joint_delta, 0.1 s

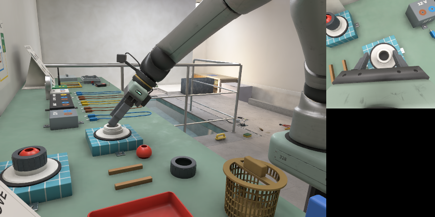R joints 157 -51 109 116 105 50 90, 566 -259 84, 60 -17 -78, -27 -96 0, 70. Torso joints 442. Camera 711 369 283, -41 -87 -26, -91 42 3

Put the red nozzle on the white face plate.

R415512471549516420577500
